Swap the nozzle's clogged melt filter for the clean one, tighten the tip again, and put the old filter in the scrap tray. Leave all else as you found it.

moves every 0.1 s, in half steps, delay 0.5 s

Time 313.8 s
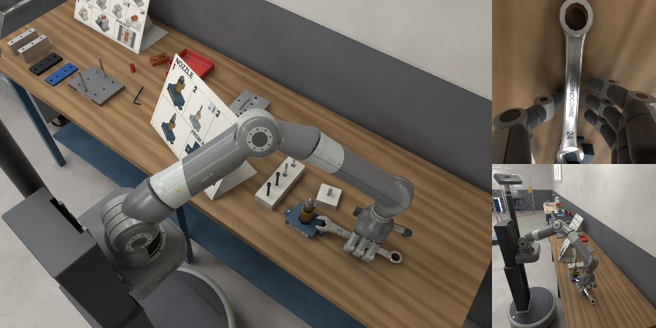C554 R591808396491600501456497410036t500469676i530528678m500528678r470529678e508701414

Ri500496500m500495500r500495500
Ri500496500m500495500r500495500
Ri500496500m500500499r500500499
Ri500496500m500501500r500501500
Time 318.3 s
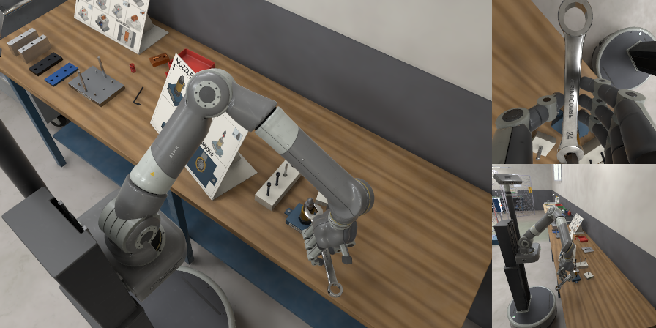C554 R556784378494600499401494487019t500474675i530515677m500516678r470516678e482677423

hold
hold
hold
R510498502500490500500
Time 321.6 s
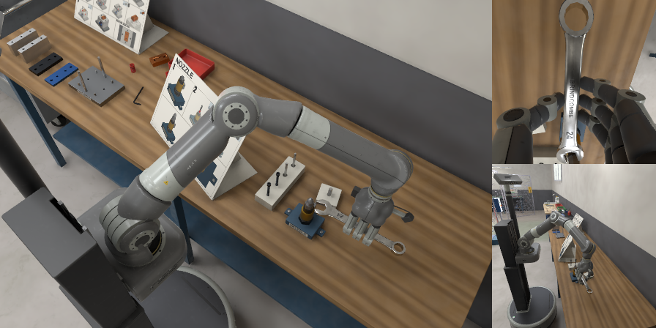C554 R587783393496600495444494417019t500474675i530516678m500516678r470516678e497687417

R486546507
R494532507
R497518503
R498510502t500519493i500488495m500488495r500488495
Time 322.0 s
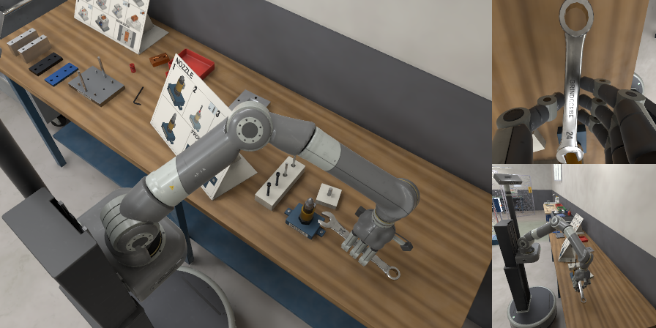C554 R585796383490600501430493429019t500474675i530516678m500516678r470516678e504694413

Rt500506498i500496499m500496499r500496499
Rt500499500i500501500m500501500r500501500
Rt500498500i500502500m500502500r500502500
Rt500497500i500503500m500503500r500503500
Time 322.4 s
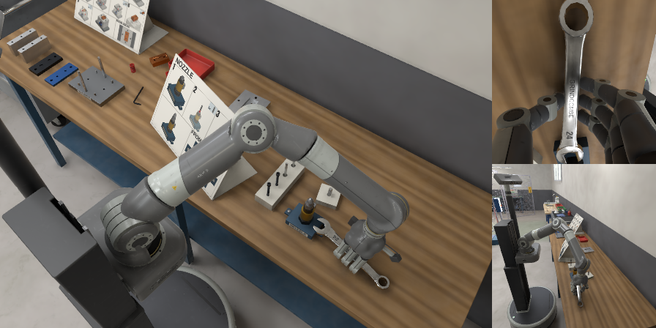C554 R582807383490599502427494431019t500474675i530516678m500516678r470516678e505697414

R500500500t500497500i500504500m500504500r500504500
Rt500493500i500511500m500511500r500511500
R500498500t500495500
R500492500t500499500
R500474498t500502500
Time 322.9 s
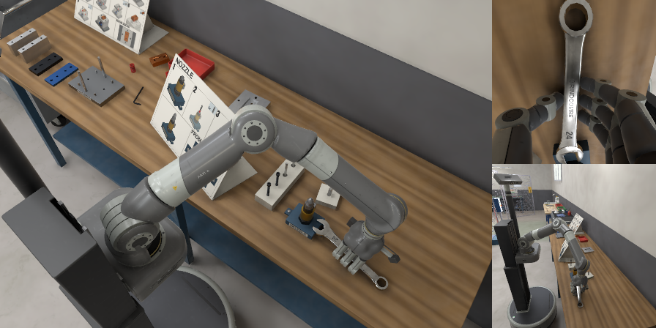C554 R582808384490599502427494431023t500471676i530518678m500518678r470518678e505697414

R500454498
R503438497
R503434497
R503450497
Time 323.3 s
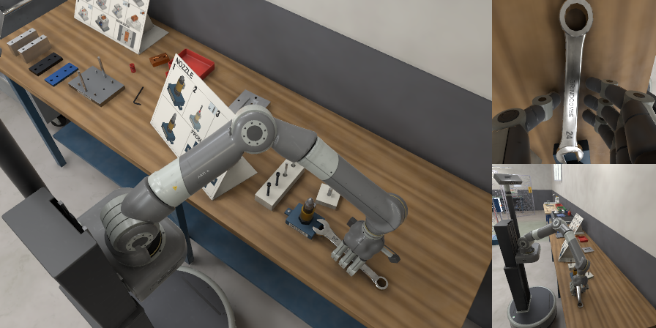C554 R582808384490599502427494431038t500466676i530527678m500527678r470527678e505697414

R502468498
R502486498500500502500
hold
hold
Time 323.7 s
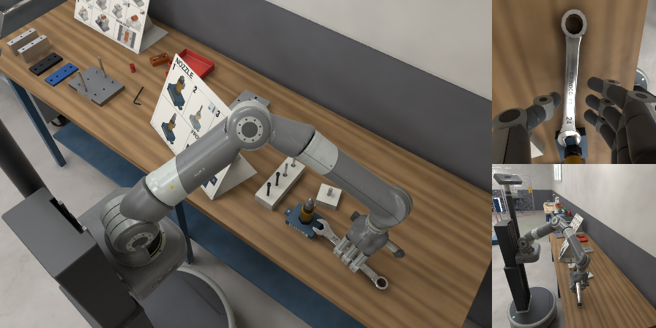C554 R583797383490600502427494431038t500468676i530529678m500529678r470529678e503693413

hold
Ri500501500m500501500r500501500
Rt500491504i500514503m500509503r500514503
Rt500471506i500545503m500529505r500545503
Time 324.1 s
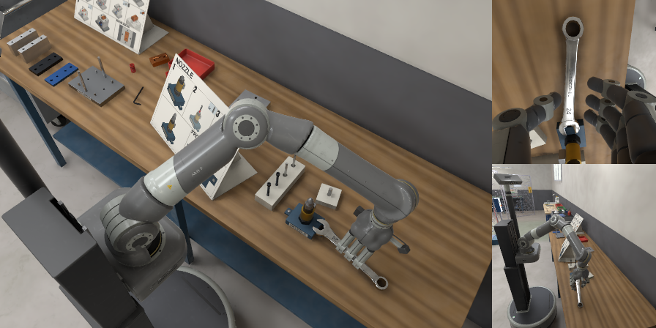C554 R583791383490599502427494431038t500468676i530529678m500529678r470529678e502690412

Rt500453504i500568495m500543503r500568495
Rt500448497i500570483m500550497r500570483
Rt500465495i500547481m500536495r500547481
Rt500481495i500521488r500521488
Rt500490496i500515488r500515488
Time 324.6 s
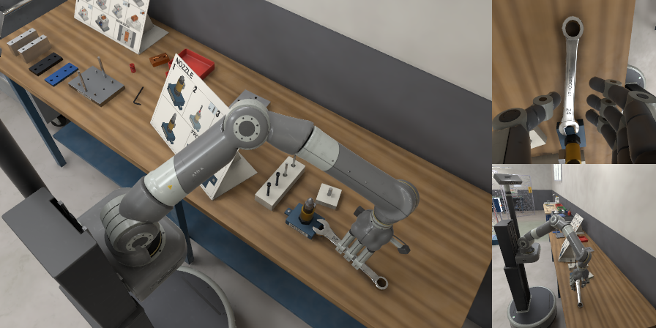C554 R583791383490599502427494431047t500464678i530537680m500534680r470537680e502691412

Rt500494498i500511491r500511491
R498498502t500501498m500496499
R493496503500502500500t500511499m500488499
R487494505498504500500
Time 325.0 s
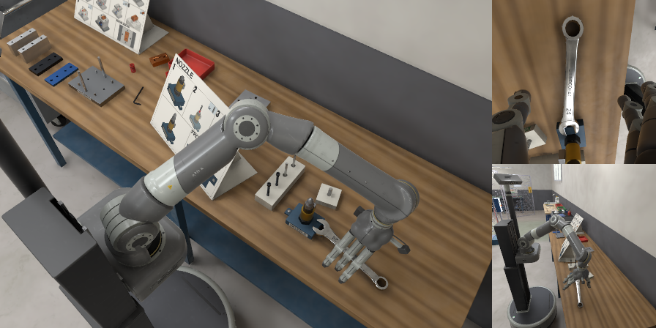C554 R583791383490599502427493431150t500414678i530612667m500587680r470612667e502691412

R477488511498508498500t500510499m500489499
R468482518498512498500t500508500m500488500
R459480518498514498500t500508500m500488500
R455480519498514498500t500507500m500487500
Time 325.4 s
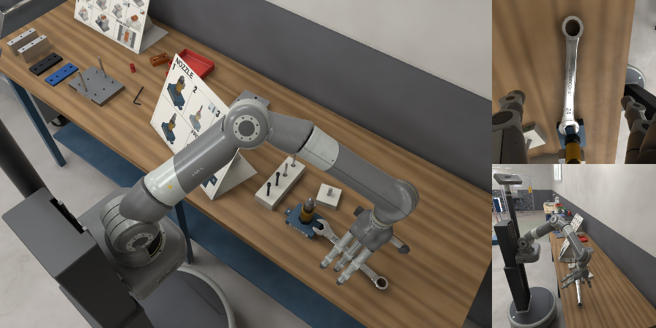C554 R583791383490599502427494432152t500410676i530624657m500587679r470624657e502691412

R455478519498516498500t500507500m500488500
R455476521498516500500t500507500m500487500
R455478521498516500500t500508499m500487500
R457478521498514500500t500509499m500488500
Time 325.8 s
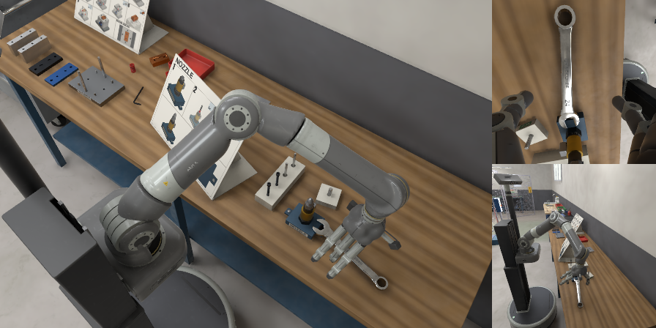C554 R577788386491600501423494437125t500423676i530624657m500571678r470624657e497686415

R457478521498514498500t500509500m500488500
R456478523498516498500t500509500m500488500
R459478528498516500500t500510500m500488500
R466478534498516500500t500510500m500488500
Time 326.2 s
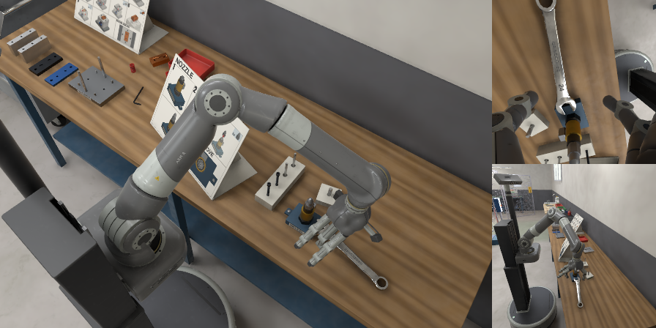C554 R567783390494600501415495447102t500431676i530624657m500556678r470624657e486679420

R473478541498516500500t500510500m500488500
R476478544498516498500t500512500m500495500
R482480547498516498500t500512500m500495500
R488484548500516498500t500512500m500497500
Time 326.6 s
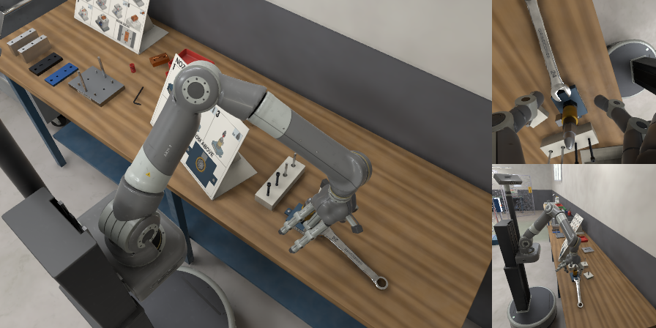C554 R557778395496600501409497458078t500441676i530624657m500542678r470624657e475673423

R492486545500514498500t500512500
R494486540500512500500t500512500
R495490532500508500500t500502499m500495499r500500501
R498494520500506500500t500510497i500495504m500482494r500495504
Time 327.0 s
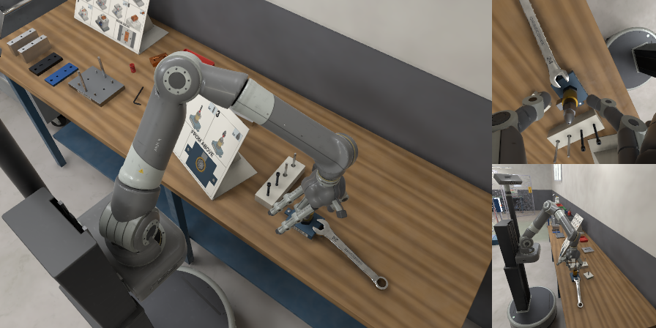C554 R551773404499600500405499469054t500453676i530624657m500530678r470624657e465669427

Rt500502500i500501500m500499500r500499500
Rt500510498i500497503m500490497r500498502
R500500500t500501501i500502498m500510503
Ri500501499
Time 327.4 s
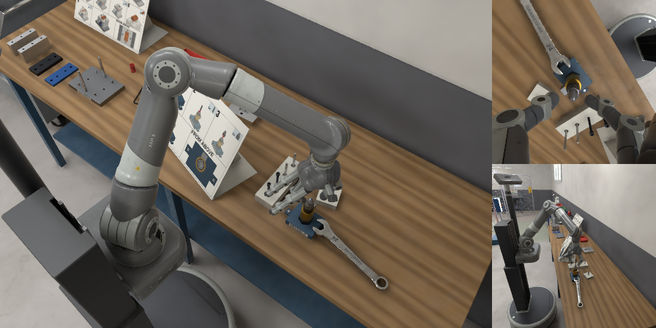C554 R550770413500600500402500480038t500466676i530624657m500527678r470625657e458670431

Rr500504496
R500506500t500499501
R500514498r500503497
R500528498500498500500
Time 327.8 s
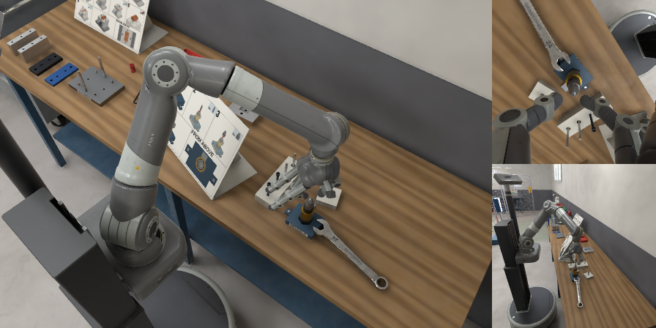C554 R549770415500600500402500482023t500472674i530623658m500518675r470619662e457670433

R500538498r500503497
R500540500r500503497
R500538500500498498500t500504500m500497500r500504497
R498530498t500505500m500496500
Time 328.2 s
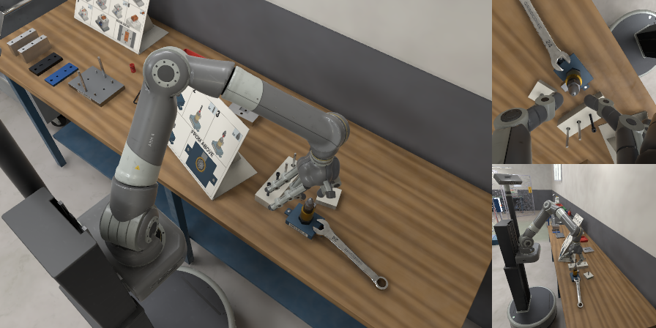C554 R549771415500600500402500481033t500471676i530624657m500527678r470621660e457670433

R498518498t500505500m500496500
R500508500t500505500m500496500
Rt500505500m500496500
Rt500502500m500496500
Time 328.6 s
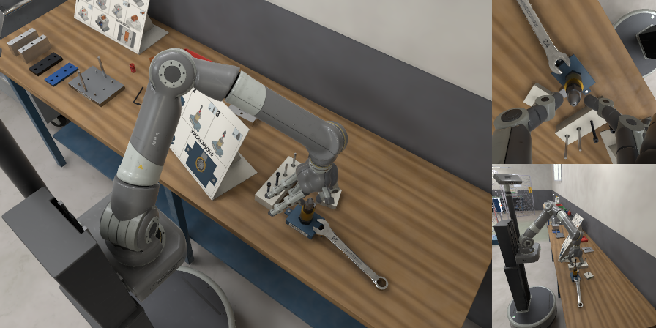C554 R549779415499600500402500480033t500471676i530624657m500527678r470620661e460673435

Rm500499500
R500500500500494500500t500505498i500498502m500493497r500498502
R500500500500474500500t500509497i500493506m500487495r500493506
R500500500500450500500t500512496m500483494
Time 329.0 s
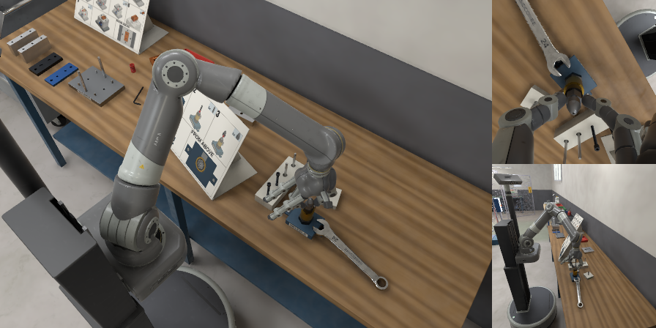C554 R550782415500600500402500480023t500476676i530624657m500522678r470624657e461674436

R500500500500422500500i500492506m500484494r500492506
R500498500498402500500i500492506m500484494r500492506
R500498498500392500500t500511496i500492506r500492506
R500498498500392500500i500492505r500492505
R500498498500392500500i500492505r500492505
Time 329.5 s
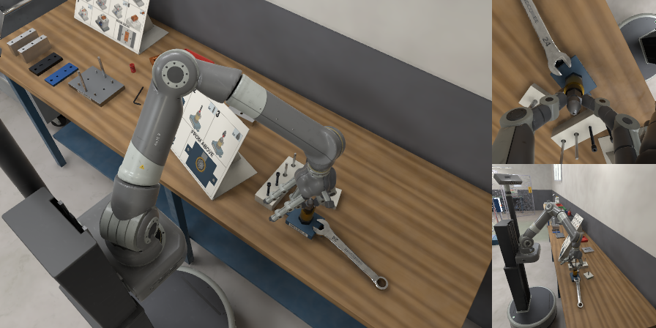C554 R550782415500600500404500471020t500477676i530622659m500520677r470623659e461673435

R500498500500392500500i500492505r500492505
R500498498500392500500i500492505r500492505
R500498498500394500500i500492504r500493504
R500500500500394500500
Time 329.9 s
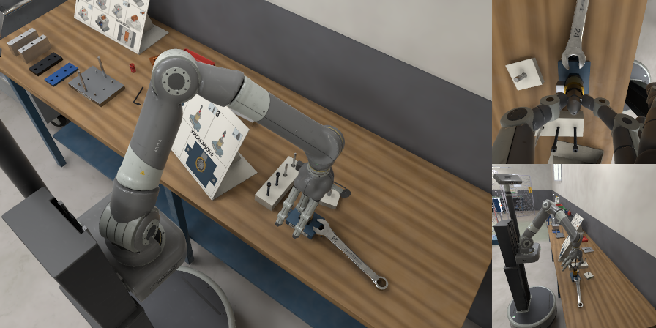C554 R550782415500600500446500416019t500478676i530613666m500520677r470613667e463667424

R502498500500392500500
R502498500500392500500i500496501r500498501
R502498500500392500500
R502498500500392500500
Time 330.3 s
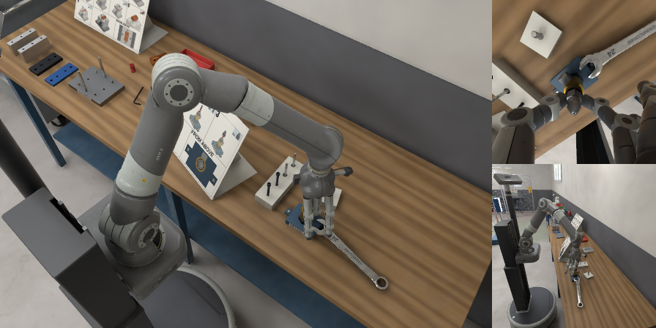C554 R550782415500600500526500403019t500478676i530603673m500520677r470603673e465662414

R502500500500392500500
R502498500500396500500
R502498500500398500500
R502500500500398500500
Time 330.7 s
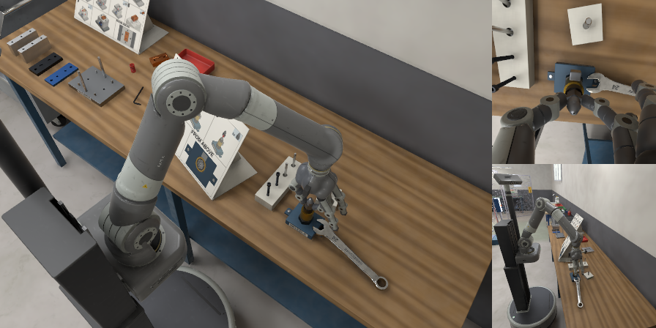C554 R550782415500600500589500454019t500478676i530597675m500520677r470599675e466660407

R500498500500398500500
R500498500500398500500
R500500502500398502500
R500498502500398502500
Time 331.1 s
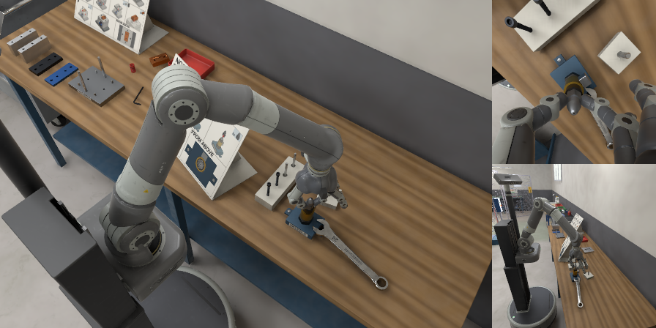C554 R550782415500600500594500534019t500478676i530594676m500520677r470598675e468659401

R500498500500398500500
R500500500500396500500
R500500500500396500500
R500498500500398500500
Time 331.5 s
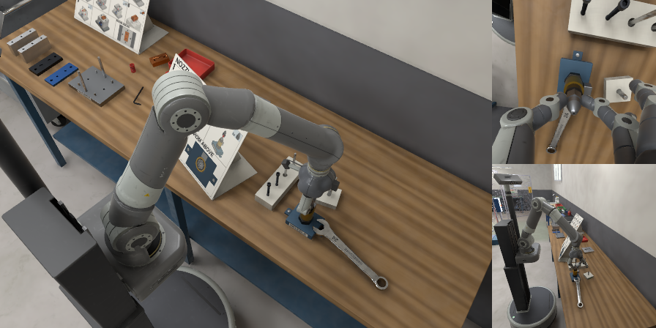C554 R550782415501600500542500591019t500478676i530594676m500520677r470598675e469658396

R500498500500398500500
R500500500500410500500
R500500500500436500500
R500498500500454500500
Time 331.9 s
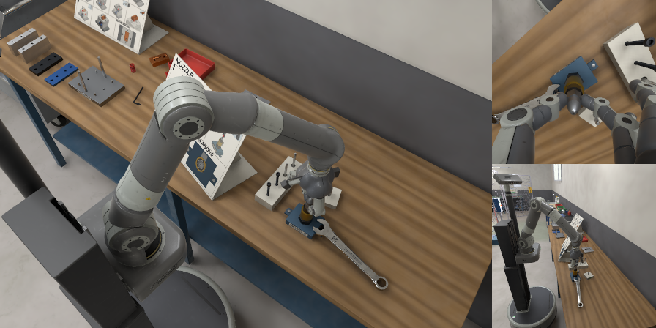C554 R549782415500600500465500594019t500478676i530594676m500520677r470598675e471658392

R500498500500458500500
R500500500500460500500
R498500500500462500500t500508497m500489496e507502479
R498500500500468500500t500502499m500497499e513504458
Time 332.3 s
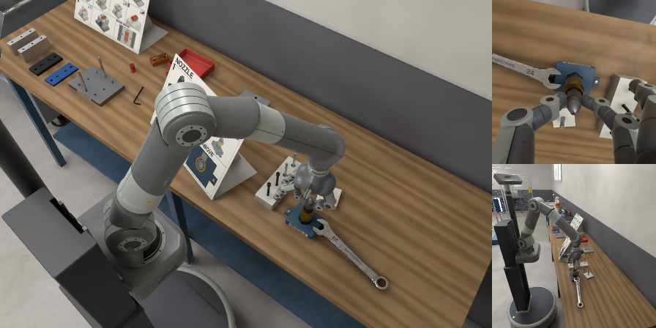C554 R550782415500600500410500544019t500478676i530594676m500520677r470598675e472658388

R500500500500476500500t500499500m500501500e518506446
R500500500500478500500t500498500m500502500e520510443
R500500500500478500500t500497500m500503500e523514439
R500500500500478500500t500495500i500502499m500504500r500502499e523516439
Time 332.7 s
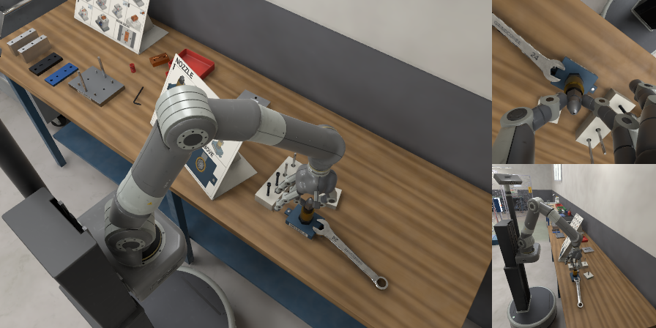C554 R549782415500600500401500511019t500478676i530594676m500520677r470598675e472658386

R500500500502486500500t500495500i500516492m500505500r500514492
Rt500497500i500520489m500503500r500520487
Ri500517490r500519487
Ri500516489m500501500r500512491
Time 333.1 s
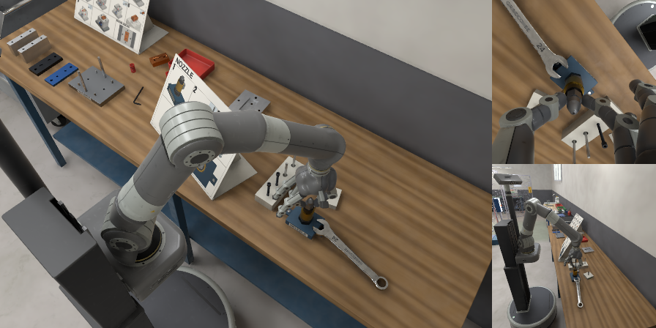C554 R549782415500600500401500490022t500476676i530594676m500522678r470598675e476659376

R500500500500504500500r500508493
R500500500500524500500i500508493r500505495
R500498500500548500500i500504497
R500498500500574500500r500503498
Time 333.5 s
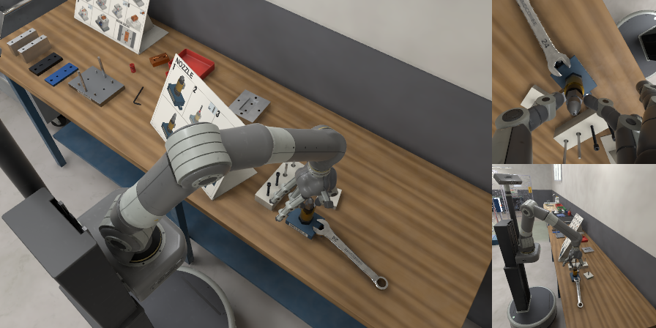C554 R549782415500600500402500479032t500471676i530607670m500526678r470609669e479662368

R500500500500594500500e494496517
R500500502500602500500
R500500500500602500500
R500500500500602500500
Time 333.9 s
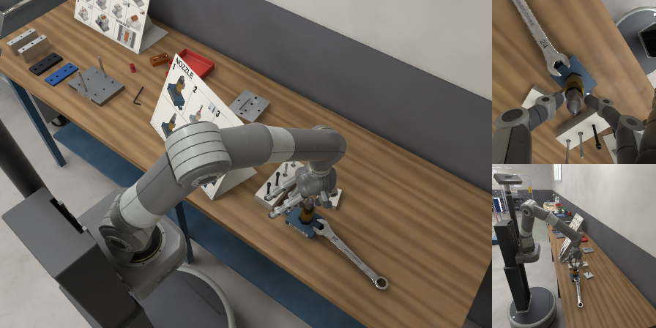C554 R549782415500600500401500487032t500471676i530622659m500527678r470622659e479661369

R500500500500602500500
R500500500500602500500
R500498500500602500500
R500498500500602500500
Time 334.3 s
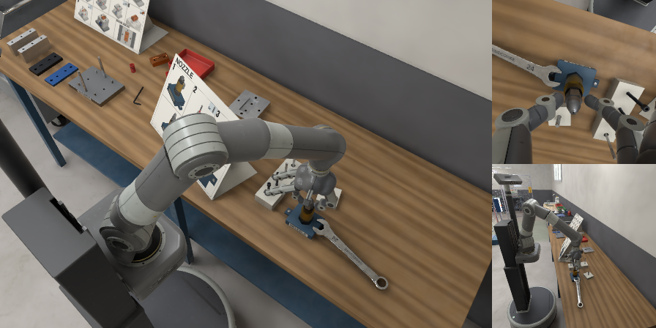C554 R549782415500600500414500551033t500471676i530625657m500527678r470625657e477660372

R500500500500602500500
R500502500500602500500
R500500500500602500500
R500498500500602500500e496498511
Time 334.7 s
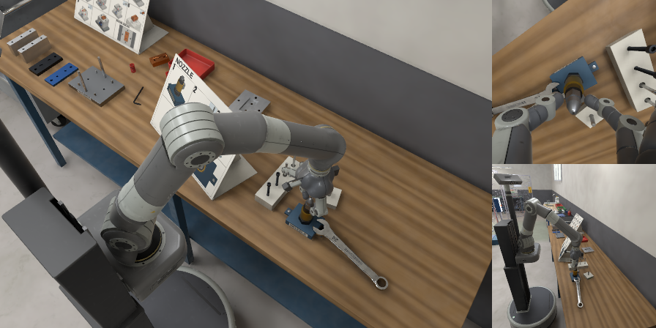C554 R550782415500600500476500597033t500471676i530625657m500527678r470625657e475659378

R500498500500602500500
R500500498500602500500
R500500500500602500500
R500500500500602498500
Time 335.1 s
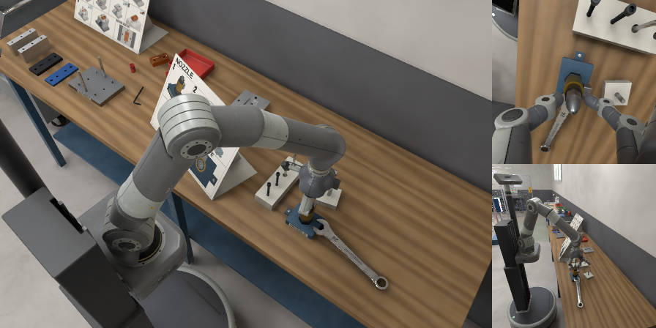C554 R550782415500600500552500585033t500471676i530625657m500527678r470625657e474658382

R500500500500602498500
R500500500500602500500
R500500500500602500500
R498500500500602500500
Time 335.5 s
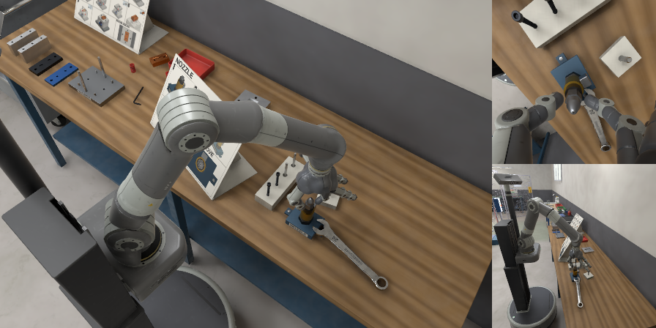C554 R550782415500600500597500523033t500471676i530625657m500527678r470625657e473658386

R498500500500602500500
R500500500500602500500e496500509
R500500500500602500500
R500500500500602500500
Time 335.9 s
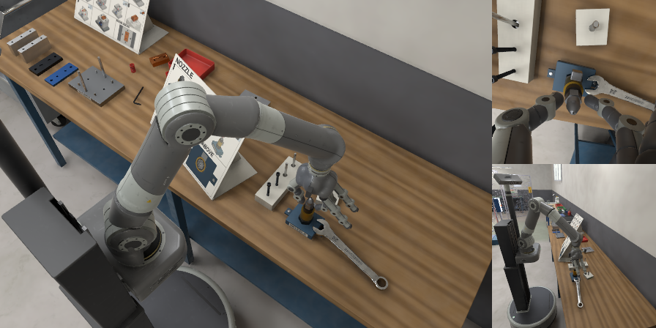C554 R550782415500600500585500447033t500471676i530625657m500527678r470625657e471658390

R498500502500602500500
R500500500500602498500
R500500498500602498500
R498500500500602500500
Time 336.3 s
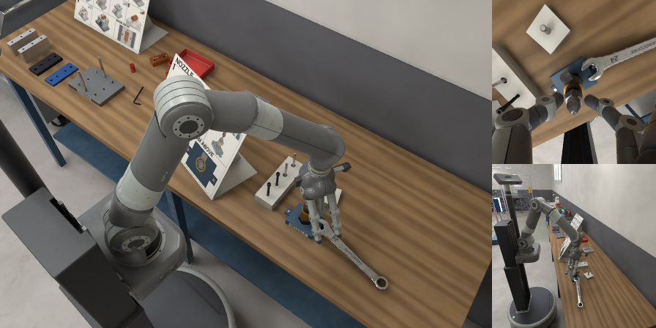C554 R550782415500600500522500402033t500471676i530625657m500527678r470625657e470658393

R500500502500592502500t500505500m500496500
R500500502500574500500
R500500500500548500500t500505500m500496500
R500500498498520500500t500505500m500496500
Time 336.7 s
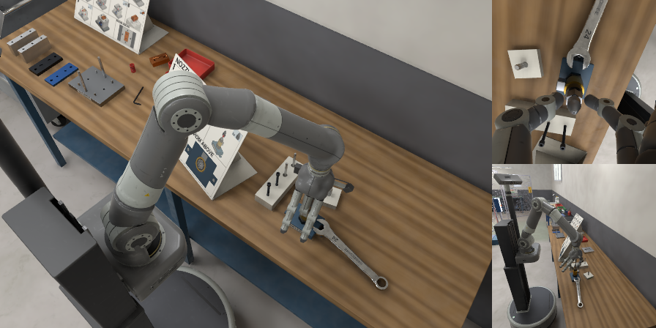C554 R550782415500600500446500416033t500471676i530625657m500527678r470625657e469658397

R500500500t500500499m500496500
R500500500500500500500t500499500m500496500
Rt500503499i500499501m500496499
Rt500509498i500496504m500491497r500496503
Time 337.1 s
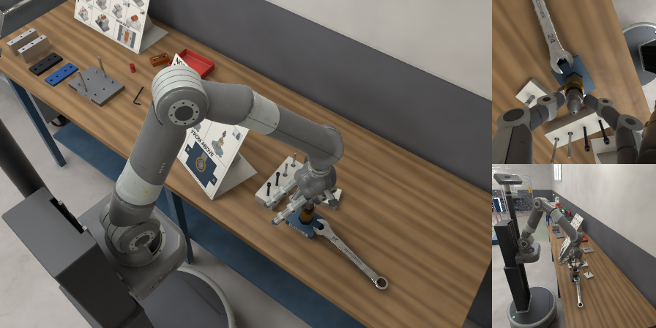C554 R549782415500600501405500470027t500474676i530625657m500525678r470625657e467659401

R500500500500486500500t500513496i500493506m500485494r500492507
R500500500500462500500t500512496i500492507m500484494
R500500500500434500500t500512496i500490508m500483494r500492506
R500500500500412500500i500493505r500492506
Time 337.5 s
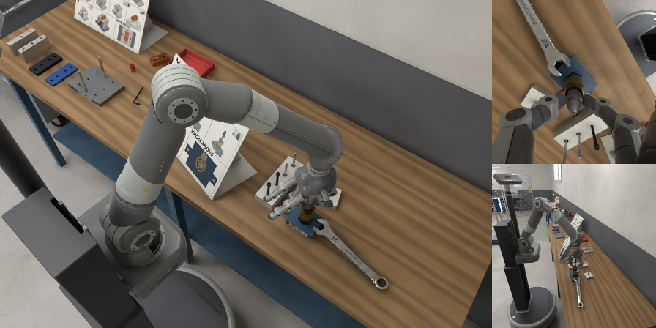C554 R549782415500600500402500480023t500475676i530625657m500522678r470625657e467659402

R500498500500402500500i500494504r500492506e506496473
R500498498500398500500i500496503r500492505
R500500498500396500500i500495503
R500500498500396500500
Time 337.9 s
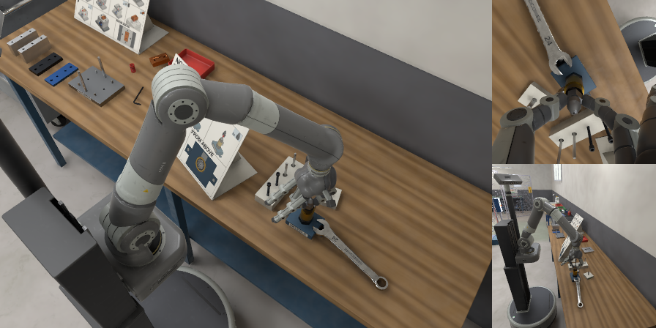C554 R550782415500600500406500467020t500478676i530617664m500520678r470619662e468659401

R500498498500398500500i500498501r500495503
R500498498500398500500i500497501r500493504
R500500498500398500500i500497502
R502500498500398500500i500496502
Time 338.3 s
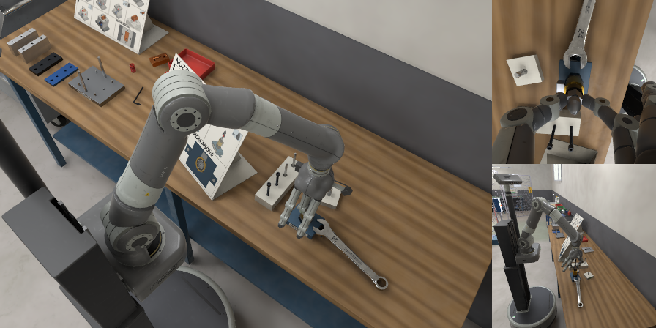C554 R550782415500600500451500413019t500478676i530610669m500520678r470610669e469658397

R502500500500398500500i500495502
R502500500500398500500i500498501r500499500
R502498500500398500500i500497501r500499500
R502500500500398500500i500496502r500498500e509502477
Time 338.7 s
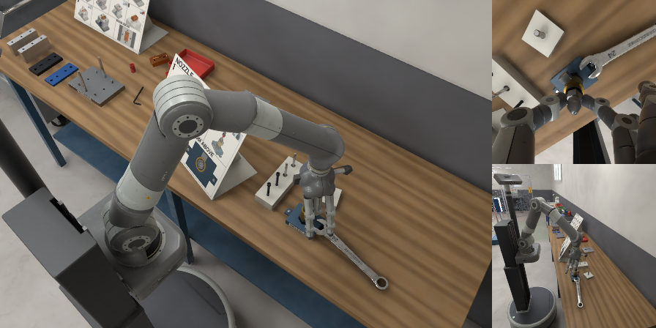C554 R550782415500600500529500404019t500478676i530605672m500520678r470603673e470658393

R502500500500396500500i500497501r500497501
R502498500500396500500i500497501r500497501
R502500500500398500500
R502500500500398500500
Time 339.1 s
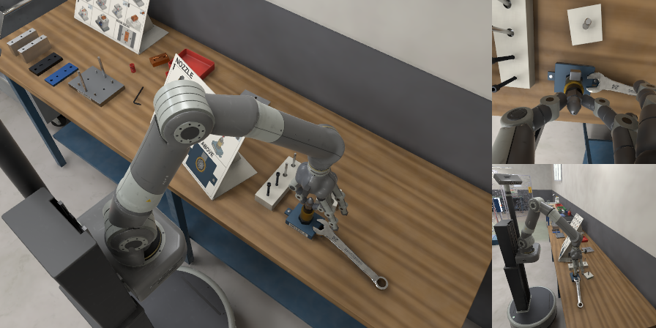C554 R550782415500600500588500453019t500478676i530600674m500520678r470599675e471658389

R502500500500398500500
R502500502500398500500
R502500502500398500500
R500500502500396500500
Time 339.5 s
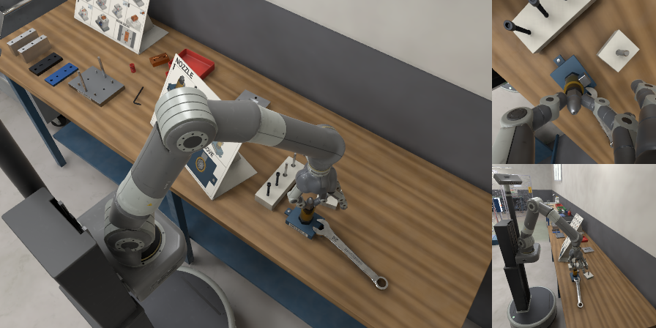C554 R550781415500600500595500530019t500478676i530596676m500520678r470596676e472658385

R500500502500396500500e509504477
R500500502498398500500
R500500502500398500500
R500500502500398500500
